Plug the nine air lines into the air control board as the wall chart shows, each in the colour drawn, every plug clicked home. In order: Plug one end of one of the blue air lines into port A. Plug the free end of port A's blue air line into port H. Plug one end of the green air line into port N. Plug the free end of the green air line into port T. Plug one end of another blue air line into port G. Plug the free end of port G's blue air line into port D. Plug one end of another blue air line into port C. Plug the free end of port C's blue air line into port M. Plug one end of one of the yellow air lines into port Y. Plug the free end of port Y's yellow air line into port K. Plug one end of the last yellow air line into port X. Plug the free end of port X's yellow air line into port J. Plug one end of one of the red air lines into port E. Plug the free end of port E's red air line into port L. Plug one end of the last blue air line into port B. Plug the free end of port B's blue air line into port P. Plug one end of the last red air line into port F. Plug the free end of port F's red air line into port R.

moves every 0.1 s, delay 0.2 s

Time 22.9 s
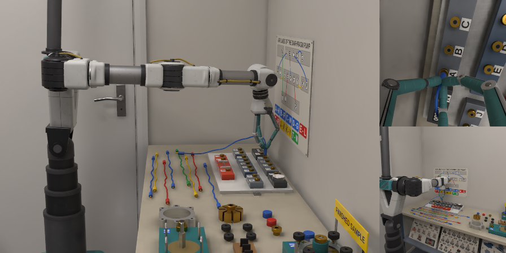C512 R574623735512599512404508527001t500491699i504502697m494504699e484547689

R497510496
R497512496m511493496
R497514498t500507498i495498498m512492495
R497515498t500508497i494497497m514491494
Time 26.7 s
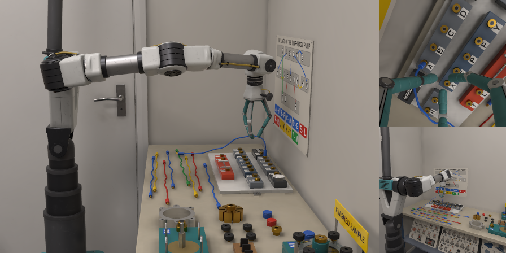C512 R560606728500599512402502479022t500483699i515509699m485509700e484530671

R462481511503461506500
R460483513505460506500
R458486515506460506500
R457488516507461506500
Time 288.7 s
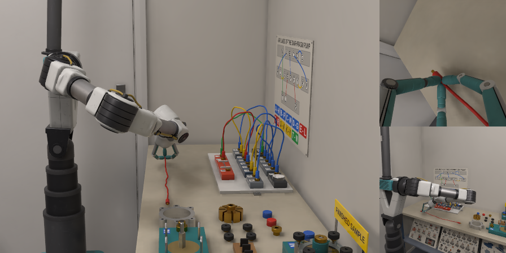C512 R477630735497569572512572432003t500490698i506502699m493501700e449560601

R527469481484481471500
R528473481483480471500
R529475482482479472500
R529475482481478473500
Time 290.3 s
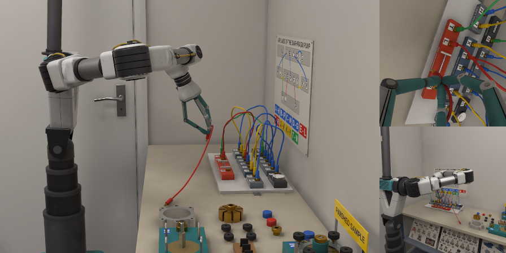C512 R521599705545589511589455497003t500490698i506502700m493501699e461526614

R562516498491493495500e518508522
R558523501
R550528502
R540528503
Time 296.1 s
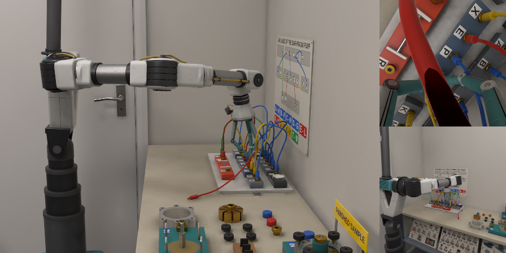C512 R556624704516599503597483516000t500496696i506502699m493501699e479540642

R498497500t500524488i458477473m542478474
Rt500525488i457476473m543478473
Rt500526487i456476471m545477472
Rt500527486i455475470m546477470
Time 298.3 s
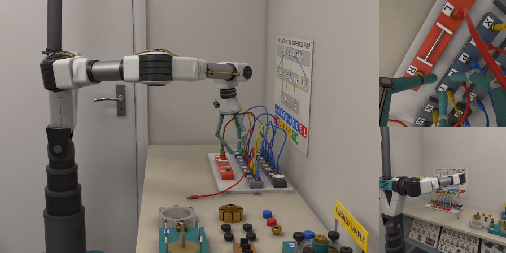C512 R540616700514599502599486503025t500483699i516510700m483510700e473533630

R488493489501539508500m501499500
R490496486500540507500e499498498
R490498484499540507500e498498497
R492499483498540506500e499499498
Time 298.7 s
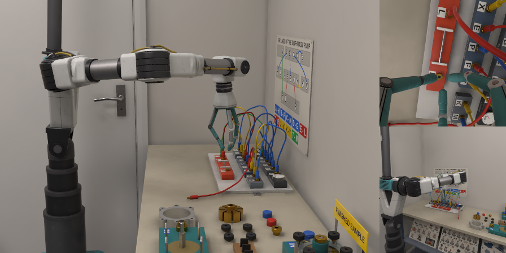C512 R534613696505600499591495460022t500483699i515509700m485509699e473532629

R492500482497539506500e499500498
R492502481496539505500e499502497
R492503480495539505500e499500498
R493503480495539505500
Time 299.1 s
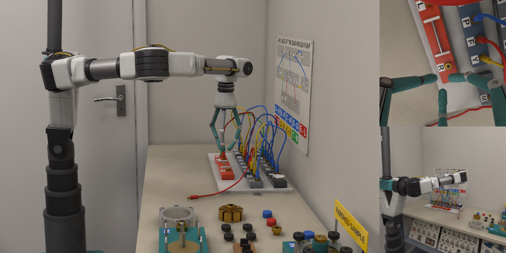C512 R531613690497600497564499423022t500483699i515509700m485508699e472531628

R493502480494539505500
R492504480493539505500
R493504480492539504500
R493503480491539504500
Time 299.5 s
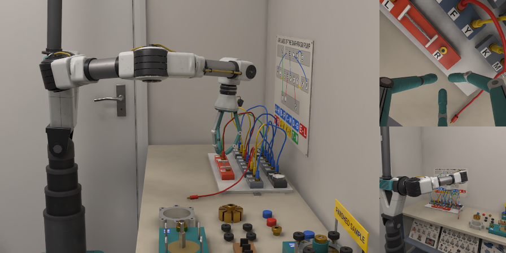C512 R528614683488599494523497403022t500483699i515509700m485508699e471531627

R493503480491539503500
R493503480490539503500
R493504480489538503500
R493504480488538503500
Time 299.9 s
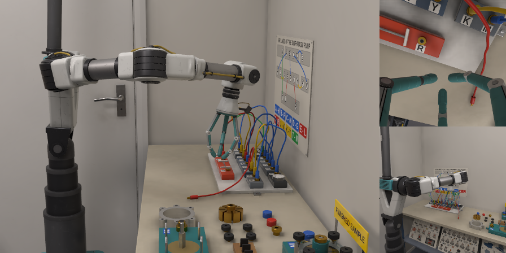C512 R526616675480598491478487403022t500483699i515509700m485508699e471532626

R493504480487538503500e500500501
R493504480486538502500
R493504481486537502500
R493505481485537502500
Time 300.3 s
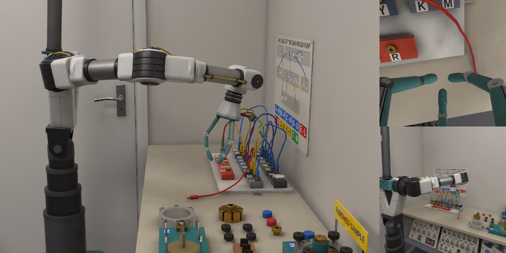C512 R523618668472595489439474425022t500483699i515509700m485508699e471532626

R493506480485536502500
R493506480484536501500
R493506481483536501500
R493507481482536501500
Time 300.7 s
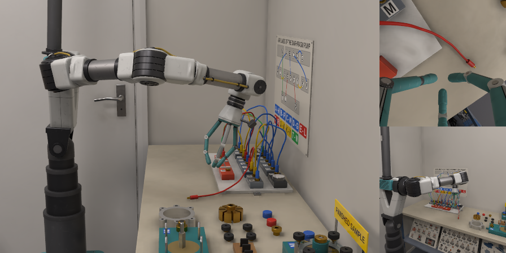C512 R521619661465593486415462463022t500483699i515509700m485508699e471533626

R493508482481535500500
R493510482480535500500
R493510483480534500500
R494510483480533500500
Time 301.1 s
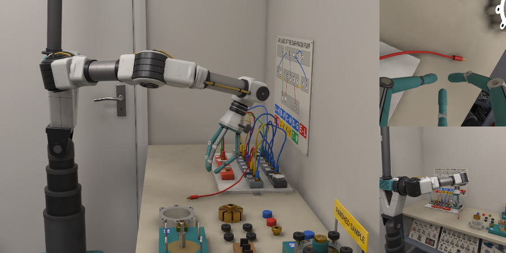C512 R518622654458589484409458509022t500483699i515509700m485508699e471535626

R494510484481530500500
R495508486482526500500e505506509
R495507489485522499500
R496504493490514499500
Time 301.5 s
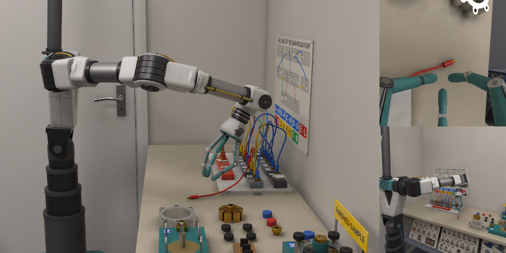C512 R516626648451585481421465551022t500483699i515509700m485508699e473538628

hold
R498499500
hold
hold
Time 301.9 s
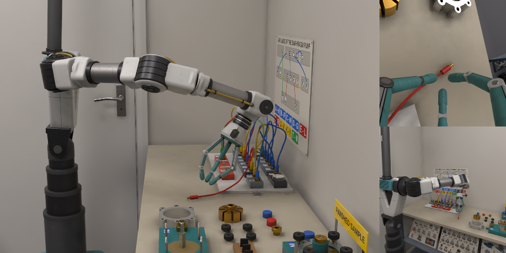C512 R515627645448583480430472566022t500483699i515509700m485508699e473538629

hold
R491508499499501502500
R483518496499501504500
R478527494499501505500
R480529494499501504500
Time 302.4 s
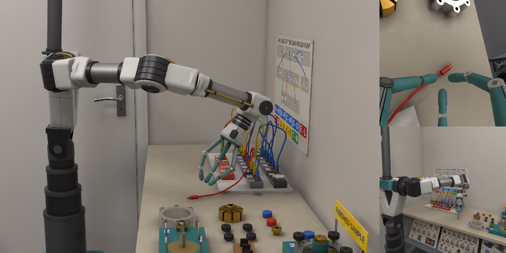C512 R513630645446582480431471567022t500483699i515509700m485508699e473539628

R485526496
R490522498
R494513500
R497506500
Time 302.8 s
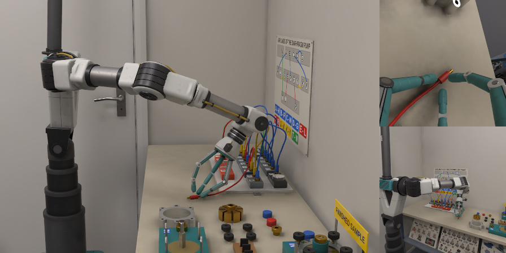C512 R508639643443580480433469567021t500483699i515509700m485508699e472544627

Rt500498502
Rt500497502m498500501
hold
Rm497499501
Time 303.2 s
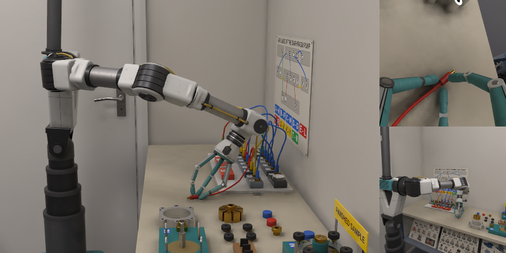C512 R508639643444580479433470568019t500486698i515509700m487509699e472545627

Rt500506502i496498500m509492501
Rt500507503m506491502
Rt500507503m506490502
Rm505490500
Rt500499501m504489498
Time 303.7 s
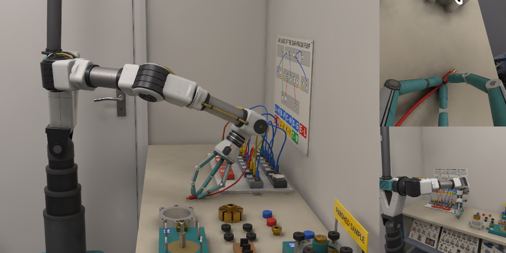C512 R508640643444580480433470568007t500493701i512507700m493505701e472545627

Rt500495499m503489495
hold
hold
Rt500497500m498503499
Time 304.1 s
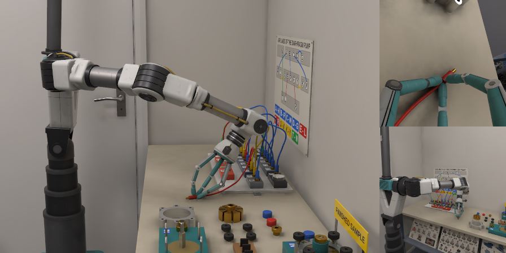C512 R507640643443580480433470568007t500491700i512507700m494503700e472545627

Rt500495501m497505499
Rt500493501i498499500m496505499
Rt500491502i496498499m498501499
Rt500489503i495497499m501498501
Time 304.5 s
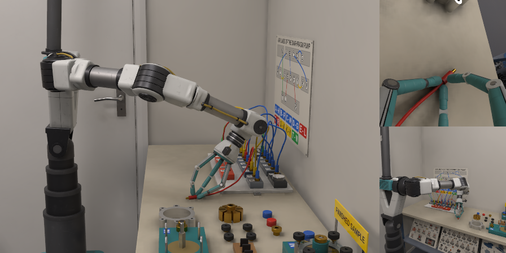C512 R507640643443580480433469568011t500491698i513508700m491507699e472545627

R499503500t500488504i494496498m502497501
Rt500493503i498499500m498499501
Rt500502501i499500500m502498500
Rt500503501m504497500
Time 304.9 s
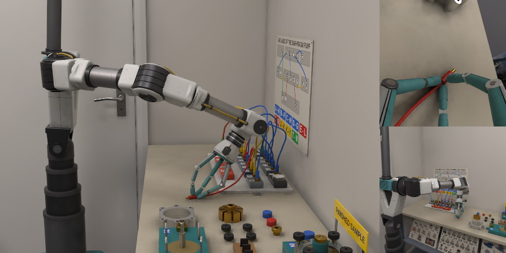C512 R507640643443580480433469568010t500490699i512507700m492505699e472545627

Rt500503501i500499500
Rt500504501m504496500
R498503501500500500500t500504500m505496499
Rt500501500i498499499m502497499
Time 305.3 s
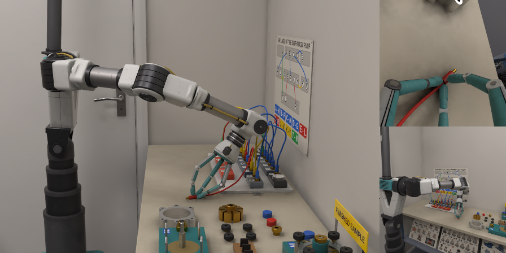C512 R508640643443580480433470568008t500494700i513508700m493506700e472545627

Rt500508497i489493496m511492495
R497503501
R496497504
R495488508
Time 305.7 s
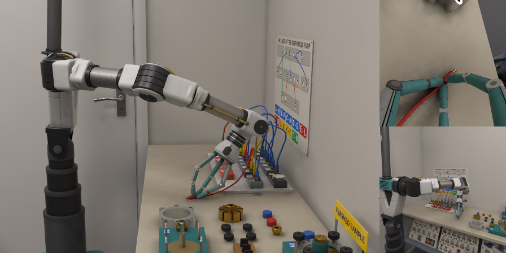C512 R507640643443580479433470568006t500494699i513507699m494506700e472545627

R493477513
R492467518
R493469516
R496480511
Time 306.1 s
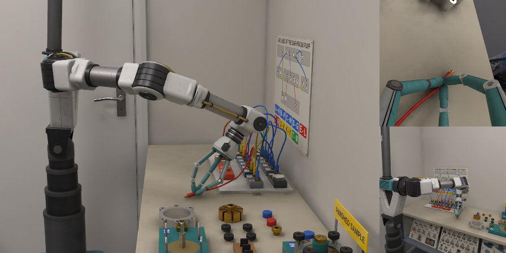C512 R506634646443580480433470568001t500495699i507503698m494506700e472542626

hold
hold
hold
hold
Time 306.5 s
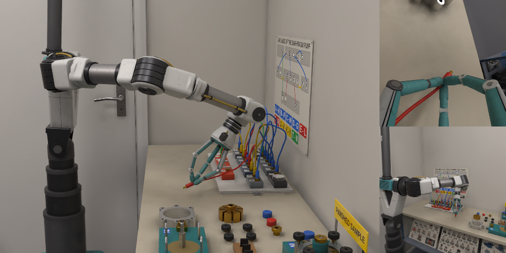C512 R505630649443580480433470568001t500495699i506503698m494506700e471539625

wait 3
R502494507502500494500
R505489514504501488500
R508483522506501481500
R510479527507501476500e479479474
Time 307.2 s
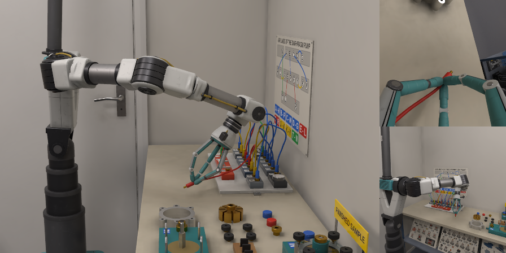C512 R506629650448583481432472567001t500495699i506503698m494506700e470538623

R513476533509502470500e475478470
R515473537511502467500e471478468
R516473539512502465500
R516472540513502464500
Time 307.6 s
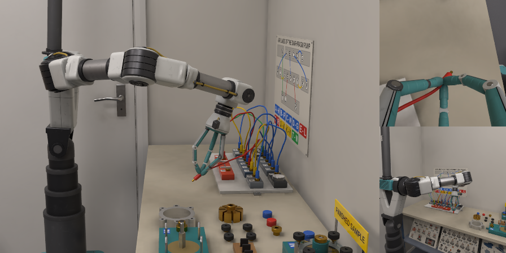C512 R513623661476597490426489567001t500495699i506503698m494506700e462530614

R516474541513502464500
R516474541513502464500
R517477541513502465500
R517481540513501466500
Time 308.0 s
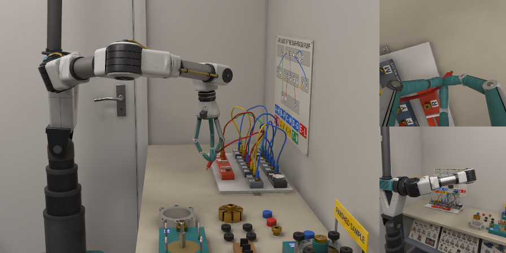C512 R522614675518598504428510568001t500495699i506503698m494506700e452526605

R518491537512501470500
R517502532510500475500
R515514523507500484500e506510502
R511519514e507508504
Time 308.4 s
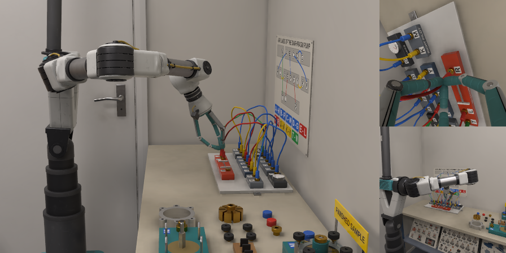C512 R530610688552584516435526572001t500495699i506503698m494506700e449528602

R506515506
hold
hold
hold
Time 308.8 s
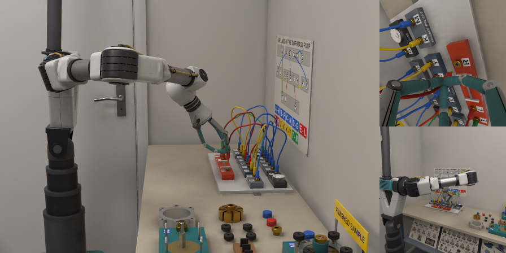C512 R534615691557580519437528573001t500495699i506503698m494506700e451530603

hold
R498505500
R497510499499500500500
R496512499
R496511499498500500500
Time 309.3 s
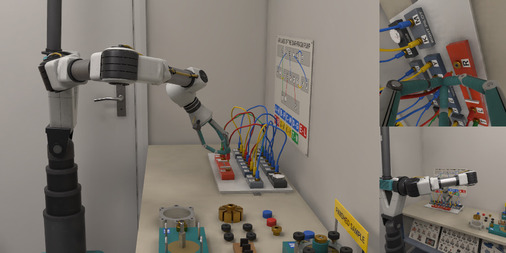C512 R534616691557580519437528573001t500495699i506503698m494506700e452531603

R498508501
R500506503
R502504504
R502503503
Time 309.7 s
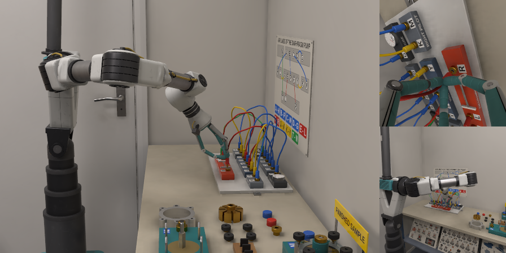C512 R533620691557580518437529572001t500495699i506503698m494506700e453532604

R500504502
R498505501
Ri496498499
hold
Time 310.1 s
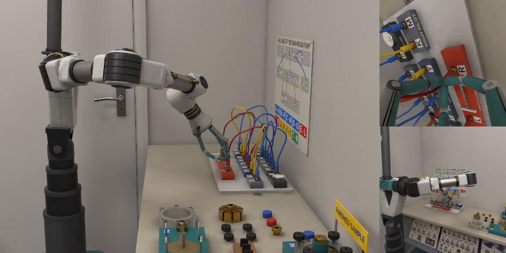C512 R534622691557580518437529572001t500495699i506503697m494506700e454533605

hold
R501503500498501507500
R502503501496501513500e512491512
R504502502494501518500
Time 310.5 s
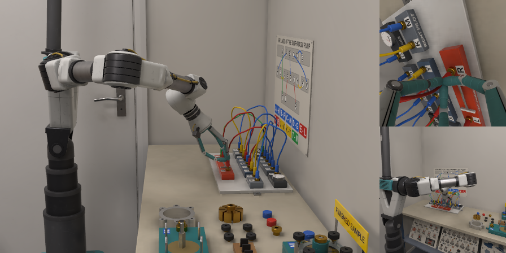C512 R533622692557580518437529572001t500495699i506503697m494506700e454533605

R505501502493500520500
R505501502493500521500
R505501502494501521500m511492495
R505502502494501520500t500509497i495497498m513491495
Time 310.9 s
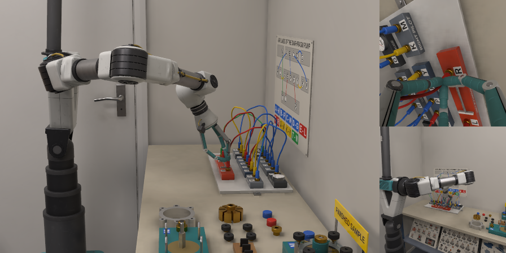C512 R534623691541590512433521571000t500495699i505503697m494506700e460529612

R504503502494501519500t500510496i494496497m514490494
R502503502495500514500t500511496i493495497m515489494
Rt500512495i492495496m517489492
Rt500513495i490494496m518488492
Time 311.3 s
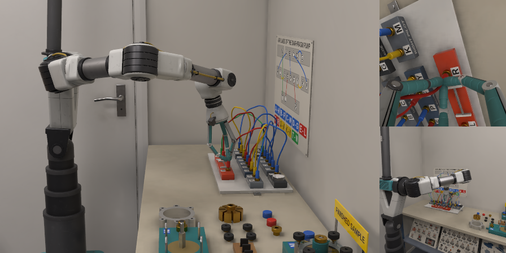C512 R535622692520598506430510571000t500495699i505503697m493505700e467529621

R497504499t500514494i489493495m520487491
Rt500515494i488493495m521486490
Rt500516493i488492494m522486489
R497506499t500517493i487491493m524485488
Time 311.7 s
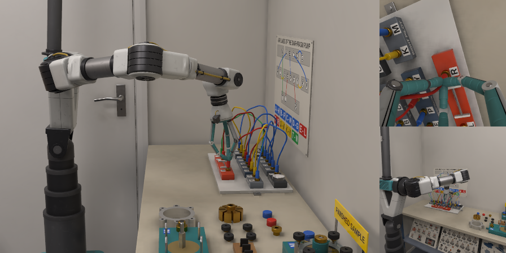C512 R535622692516599505430508571000t500495699i503503697m493505700e468529622

R496509499t500518493i486490493m525484488
R495512499t500519492i485490492m526483487
R495514499t500520491i484489491m527483486
R495515499t500521491i483489491m528482485
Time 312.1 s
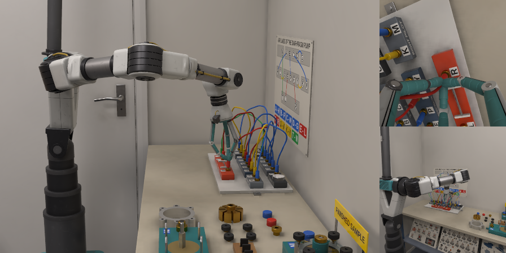C512 R535623692517598505430509571000t500495699i502503696m494505700e468529622

R497513499t500522490i482488490m530481484
R496511499t500524490i481487490m531481484
R497508499i480487489m532480483
R497505499t500526489i479486488m533479482
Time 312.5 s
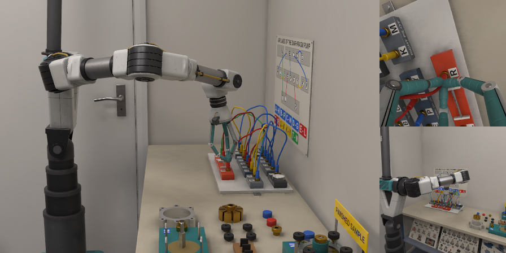C512 R535624692517598505430509571000t500495698i501502696m494505699e468530622

R497501499t500527488i477485487m534479481
R497499499t500528487i476485486m536478479
R497498499t500529487i475484485m537477479
R497497499t500529486i474483484m538477477
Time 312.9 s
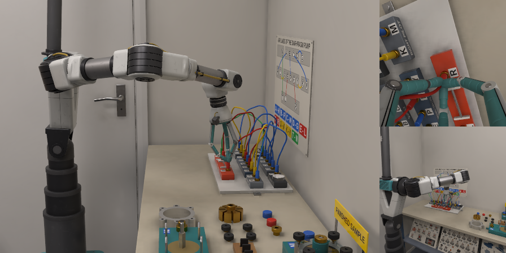C512 R535624692517599504430509571000t500495698i501502696m494505699e468530622

Rt500530485i473483483m539476476
Rt500531484i472482482m540475475
Rt500530485i473482483m538476477
Rt500531485i471482482m540476476
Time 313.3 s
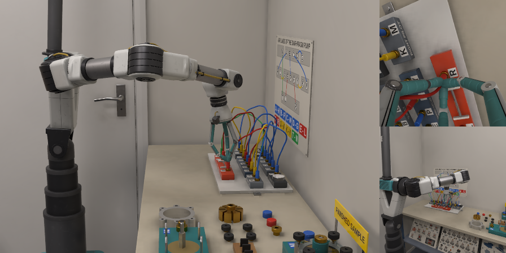C512 R534623692516599504430508571000t500495698i501502696m495505699e468529622

Rt500532484i470481481m541475474
Ri471481481m540475475
R498499500t500512493i488491492m522486487
R498500500t500474502i523512504m484508501
Rt500457503i547526505m457524501
R498498500t500446502i549528505m451528501
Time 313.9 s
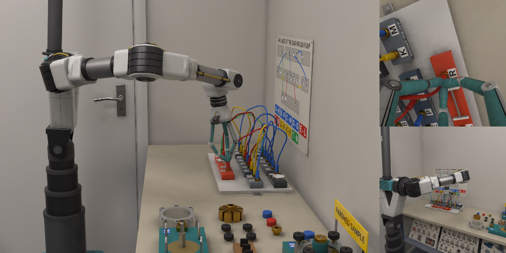C512 R534624692516599504430508571002t500491698i504502695m493504698e468530622

R493495499t500468499m468518499
R486492498t500488499m490505499e493493492
R477488497t500499499i502501499m500500499
R469485497m501499500
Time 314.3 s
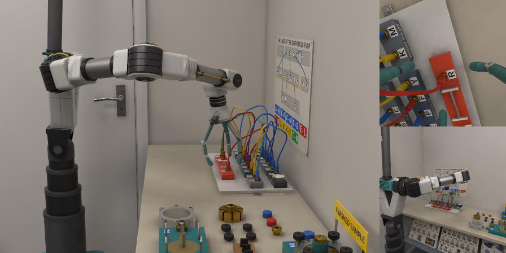C512 R532623691516599504430508571109t500439700i552530700m446531699e467529621

R460483498t500501500
R454479501500501499500
R453470501501503494500
R455461500501505490500
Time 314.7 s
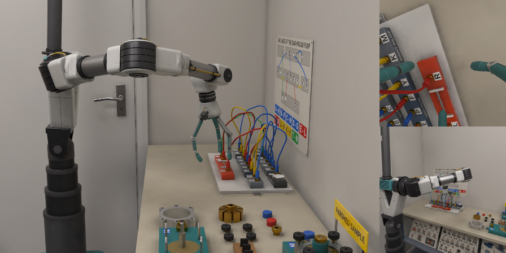C512 R521618690516599504430509571108t500440700i552530699m447530699e461525615

R464451497501507486500
R474445495502508484500e467481476
R482441493502508484500e467481478
R485441493502508484500e468483479
